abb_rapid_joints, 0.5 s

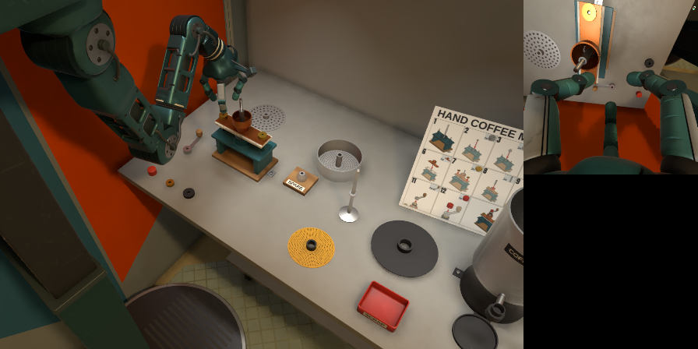R joints -21 14 120 -23 -99 -153, 454 98 1023, 0 0 -100, -96 29 0, 50, tips 0 -33 152, 29 17 152, -28 16 152. Torso joints 790. Base. Camera -157 -611 1774, 48 45 -75, 67 -74 -2
MoveAbsJ [-21.0,13.6,119.7,-23.3,-99.0,-153.2], vmax, fine, tool0;
g_MoveTo 49.6;
Set_thumb [0.0,-33.1,151.9];
Set_index [28.9,16.7,152.2];
Set_middle [-28.4,16.4,152.2];
Set_torso [789.5];
Set_base [0.0,0.0,0.0];

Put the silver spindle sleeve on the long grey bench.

MoveAbsJ [-16.6,16.6,103.4,-18.9,-84.4,-154.1], vmax, fine, tool0;
g_MoveTo 49.7;
Set_thumb [0.0,-32.8,151.9];
Set_index [28.2,16.4,152.3];
Set_middle [-28.6,16.8,152.3];
